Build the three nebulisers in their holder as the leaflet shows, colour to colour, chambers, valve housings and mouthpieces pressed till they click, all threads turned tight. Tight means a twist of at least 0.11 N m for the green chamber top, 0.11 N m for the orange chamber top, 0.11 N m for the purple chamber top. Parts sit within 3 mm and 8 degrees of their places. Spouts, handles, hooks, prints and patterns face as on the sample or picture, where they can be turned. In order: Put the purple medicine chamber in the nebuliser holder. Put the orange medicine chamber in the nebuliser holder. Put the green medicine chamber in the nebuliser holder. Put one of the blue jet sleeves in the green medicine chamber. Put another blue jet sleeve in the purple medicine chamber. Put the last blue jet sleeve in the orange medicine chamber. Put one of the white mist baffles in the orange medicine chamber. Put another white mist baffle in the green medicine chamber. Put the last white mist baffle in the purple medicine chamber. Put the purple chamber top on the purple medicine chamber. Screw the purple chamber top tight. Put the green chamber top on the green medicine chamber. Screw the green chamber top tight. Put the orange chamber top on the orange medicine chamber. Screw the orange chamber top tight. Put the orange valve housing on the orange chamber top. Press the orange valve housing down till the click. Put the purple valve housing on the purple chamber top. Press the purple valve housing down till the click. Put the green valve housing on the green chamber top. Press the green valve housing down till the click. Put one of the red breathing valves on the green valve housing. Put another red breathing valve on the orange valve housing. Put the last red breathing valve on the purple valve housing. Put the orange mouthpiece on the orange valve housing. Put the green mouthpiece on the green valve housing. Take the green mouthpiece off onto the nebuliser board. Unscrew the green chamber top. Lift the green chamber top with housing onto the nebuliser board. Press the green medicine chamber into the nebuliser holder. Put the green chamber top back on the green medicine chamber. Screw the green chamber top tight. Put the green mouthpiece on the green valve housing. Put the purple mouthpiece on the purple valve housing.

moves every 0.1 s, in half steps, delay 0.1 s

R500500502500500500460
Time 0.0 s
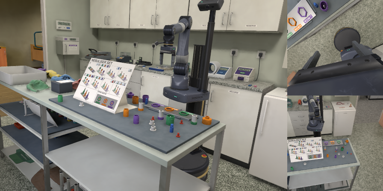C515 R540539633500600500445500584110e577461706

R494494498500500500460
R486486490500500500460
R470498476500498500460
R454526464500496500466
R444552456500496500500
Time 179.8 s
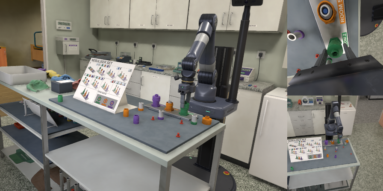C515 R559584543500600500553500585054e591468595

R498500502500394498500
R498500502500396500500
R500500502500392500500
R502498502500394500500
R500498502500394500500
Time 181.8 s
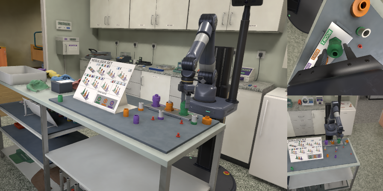C515 R559584543500600500527500404054e591468595

R500500502500436500500
R500500502500464500500
R500498502
hold
hold
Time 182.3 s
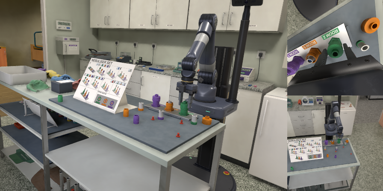C515 R559584543500600500562500422054e591468595

R500500502500500500497
R500500502500500500496
hold
R500498500498502500497
hold
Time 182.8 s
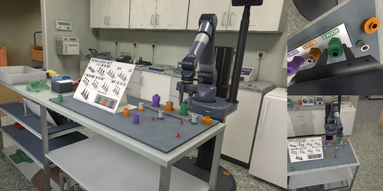C515 R559584543500600500562500422050e591468595

R500498502500500500500
hold
hold
R500500502500524500500
R500500502500552500500
R500500502500578500500
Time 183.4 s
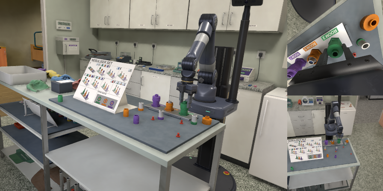C515 R559584543500600500552500415047e591468595

R500500502500594500500
R500500502500604500500
R500500502500606500500
R500500502500604500500
R500500502500606500500
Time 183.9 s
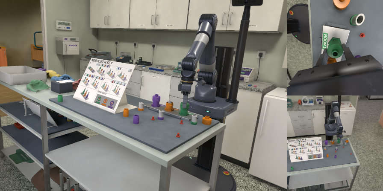C515 R559584543500600500465500406047e591468595

R500500502500606500500
R500500502500606500500
R500500502500606500500
R500500502500606500500
R500500502500606500500
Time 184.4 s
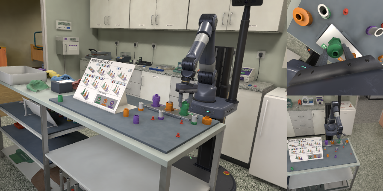C515 R559585543500600500405500467047e591468595

R500500502500608500500
R500500502500604500500
R500500502500604500500
R500500502500606500500
R500500502500606500500
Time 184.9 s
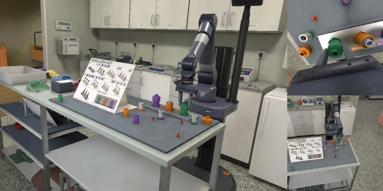C515 R559585543500600500427500568047e591468595

R500500502500606500500
R500500502500606500500
R500500502500608500500
R500500502500604500500
R500500502500604500500
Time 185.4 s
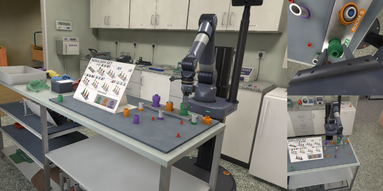C515 R559585543500600500508500600047e591468595

R500500502500606500500
R500500502500606500500
R500500502500608500500
R500500502500606500500
R500500502500602500500
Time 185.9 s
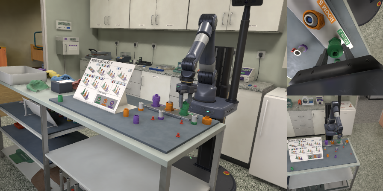C515 R559585543500600500592500540047e591468595

R500500502500586500500
R500500502500566500500
R500500502500540500500
R500500502500518500507
R500500502500506500500
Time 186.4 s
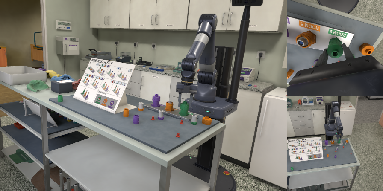C515 R559585543500600499598500480047e591468595

hold
hold
R500498500500496500500
R500498500500476500500
R500498502500452500500
R500498502500426500500
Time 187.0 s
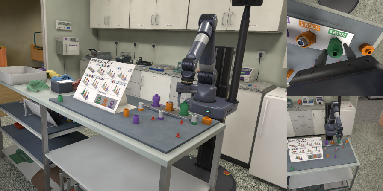C515 R559585543500600500599500485054e591468595

R500500502500408500500
R500500500500400500500
R500500502500398500500
R500498502500396500500
R498498502500398500500
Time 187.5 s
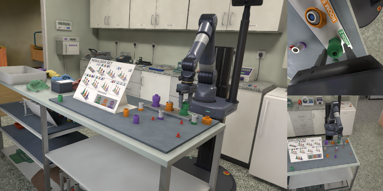C515 R559585543500600500577500563054e591468595

R498498500500398498500
R500500502500400498500
R500500502500400500500
R500500502500400500500
R500498502500398500500
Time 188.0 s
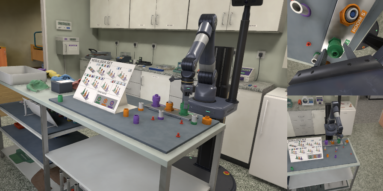C515 R559585543500600500494500600054e591468595

R500498502500396500500
R500500502500398500500
R500500500500398500500
R500500500500398500500
R500498502500398500500
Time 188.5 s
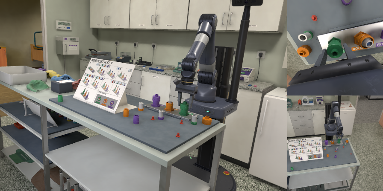C515 R559585543500600500415500552054e591468595

R500500502500398498500
R500500502500402498500
R500500502500416500500
R500498502500438500500
R500498502500466500500
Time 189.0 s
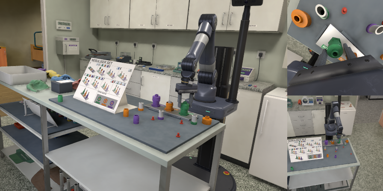C515 R559585543501600500404501472054e591468595

hold
hold
R500500500498500500500
R500500500498500500497
R500498500500500500500
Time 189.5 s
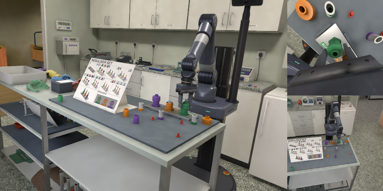C515 R559585543500600500412500452054e591468595

hold
R500500502500500500497
R500500502
R500500502500500500497
hold
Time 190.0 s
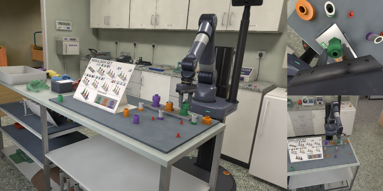C515 R559585543500600500412500452047e591468595

hold
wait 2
R500500502500522500497
R500500502500548500500
R500500502500572500500
R500500502500590500500
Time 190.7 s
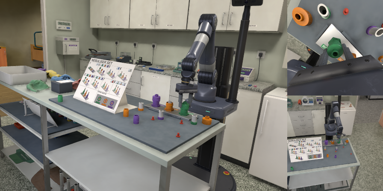C515 R559585543500600500403500475047e591468595

R500502502500596500500
R500502502500594500500
R500502502500586500500
R500502502500574500500
R500502502500562500500
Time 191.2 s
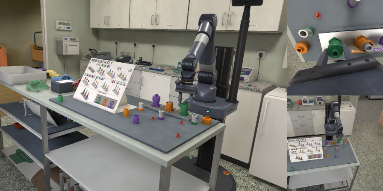C515 R559585543500600500416500554047e591468595

R500502502500554500500
R500502502500546500500
R500502502500538500500
R500502502500526500500
R500500502500516500500
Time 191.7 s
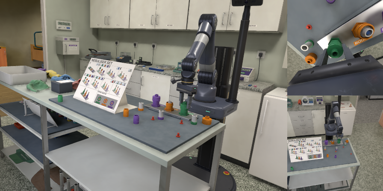C515 R559585543500600500444500583047e591468595

R500500502500510500507
hold
hold
hold
hold
R500498502500500500509
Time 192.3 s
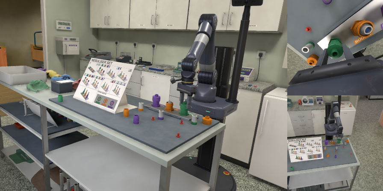C515 R559585543500600500451500587047e591468595

R500496502500498500500
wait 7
R500494502
hold
hold
hold
R500496502500500500510
R500496502500500500509
hold
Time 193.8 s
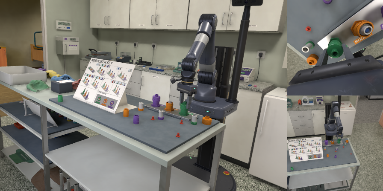C515 R559585543500600500450500587047e591468595

hold
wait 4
R500502500
hold
hold
hold
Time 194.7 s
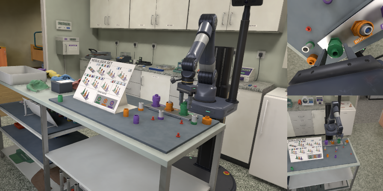C515 R559585543500600500450500587056e591468595

R500500502500500500497
R500500502500500500496
hold
R500498502500500500497
hold
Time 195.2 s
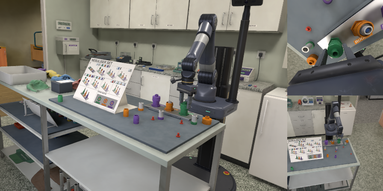C515 R559585543500600500450500587049e591468594

R500498502500500500497
hold
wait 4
R500498502500498500500
hold
hold
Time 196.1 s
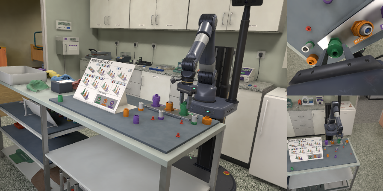C515 R559585543500600500449500586047e591468595

hold
hold
hold
R500498500500500500508
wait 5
R500484502
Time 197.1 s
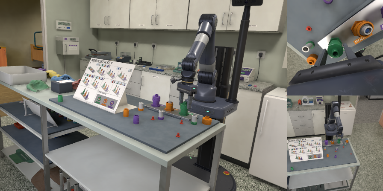C515 R559585543500600500449500586055e591468595

R500468502
R500454502
R504452498500500500509
R520456484
R540468470500498500500
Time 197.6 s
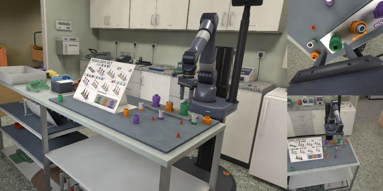C515 R560576542500600500449500586058e594466599

R558482454500496500500
R570496446500496500500
R576508440500496500500
R574518444500494498500
R560534452
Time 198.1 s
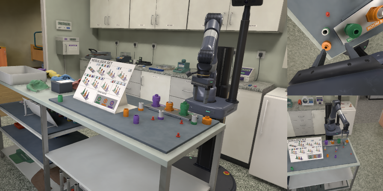C515 R577573528500600501446499584064e599466595

R546546464498496498500
R528544478
R512532494
R502516500
R498504502
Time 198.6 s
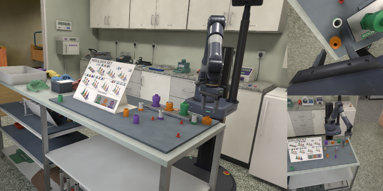C515 R586583521501600500444500583064e600470585

hold
hold
hold
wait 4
R498514502
R498532502
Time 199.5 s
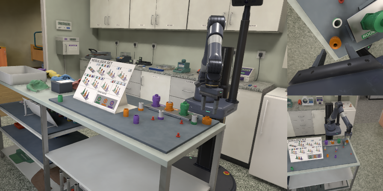C515 R586584521501600500444501583064e600471584

R498542504
R498542504
R498538502
R500536502
R500528502
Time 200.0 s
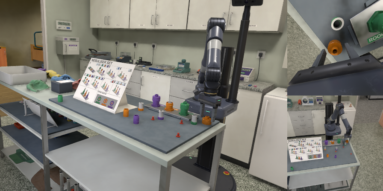C515 R586594522501600500444500583064e598474578

R500518502
hold
hold
R500500502500500500482
hold
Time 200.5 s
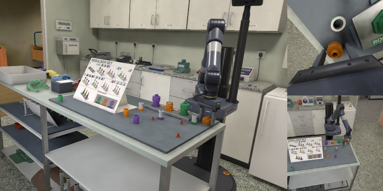C515 R586598521501600500444500583064e598476576

hold
hold
hold
hold
R500480502
R498458504
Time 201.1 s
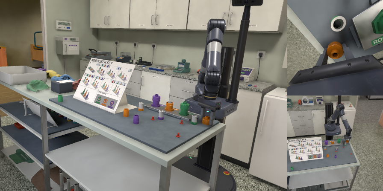C515 R586598521501600500444500583047e598476575

R490434510500496500500
R480420518500488500500
R464418532500480500500
R448424544500474500500
R438436554500470500500
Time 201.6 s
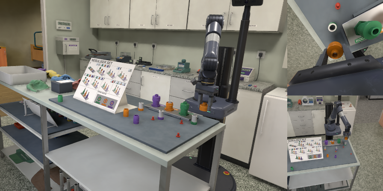C515 R580579526501600500436501577047e599469588

R430446560500468500500
R428456562502468500500
R424462564502468502500
R422470566500468502500
R422478568500468500500
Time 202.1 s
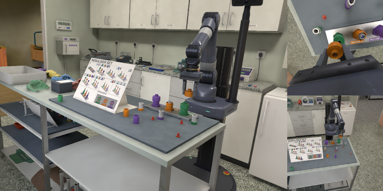C515 R561566542500600500416500554047e597464603

R422496566500470500500
R424516564502470500500
R442542550502476502500
R458560534500482502500
R478558518500490500500
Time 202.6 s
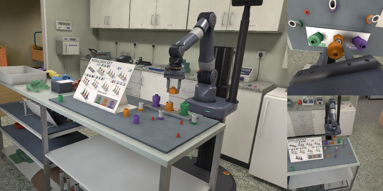C515 R542571558500600500405500531047e592464607

R492542508500496500500
R500522504
hold
hold
hold
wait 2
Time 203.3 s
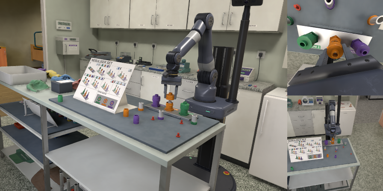C515 R540578560500600500404500528047e587466604

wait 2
R500508500
R500518500
R500522500
R500518502500502500500
R500512502500512500500
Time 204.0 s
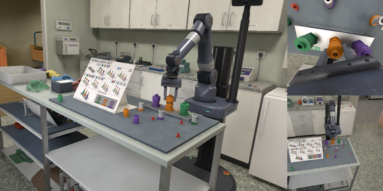C515 R540582559500600500404501528047e586467603

R500504502500522500500
R500502500500528500500
R500500500500530500500
R500500500500530500500
R502500502500528500500
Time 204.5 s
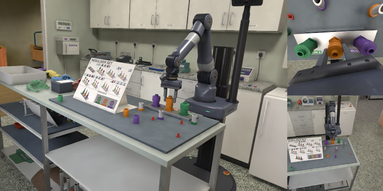C515 R540583559501600500413501549047e584467602

R502502502500528500500
R500500502500528500500
R500500502500530500500
R500500500500528500500
R500500500500516500500
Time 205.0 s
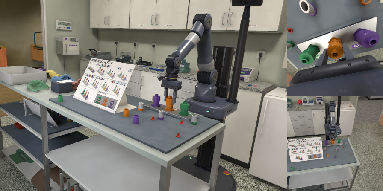C515 R540584559501600500429500571047e584467602

hold
hold
hold
R500500502500500500507
hold
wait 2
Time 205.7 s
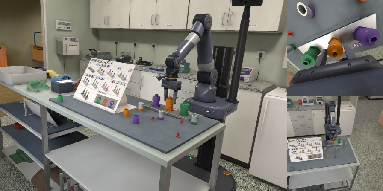C515 R540584559501600500433500574054e584467601

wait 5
R500500502500488500500
R500498502500476502500
R500496502500472502500
R500496500500466500500
R500498500500440500500
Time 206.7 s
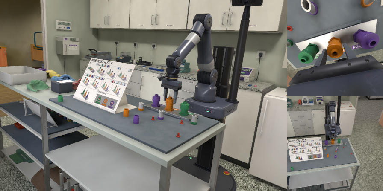C515 R540584559500600500425500566054e585467602

R500500500500410500500
R500500502500396500500
R500498502500396498500
R500498502500394498500
R500500500498396500500
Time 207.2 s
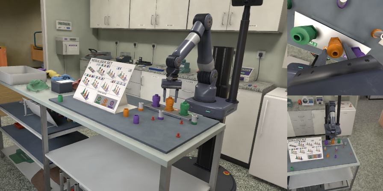C515 R540584559500600500400500499054e585467602

R500500500498394500500
R500498502500394500500
R500498502500394500500
R502500502500394500500
R500500502500394500500
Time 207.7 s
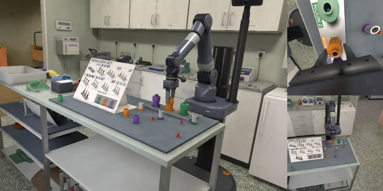C515 R540584559500600500454500411054e585467602

R500500500500398500500
R500498500498414500500
R500498502498438500500
R500500502500466500500
R500500502500488500500
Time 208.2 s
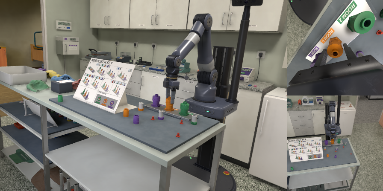C515 R540583559500600499531499405054e585467602

hold
hold
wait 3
R500500500
R502500498500500500497
R502498500500500500496
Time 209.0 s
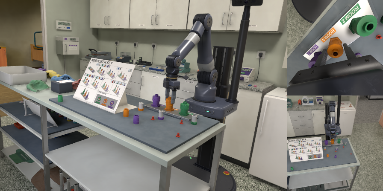C515 R540584559500600499540499408054e585467602

R500498502
R500500502500500500497
R500500500
R500500500500500500497
hold
hold
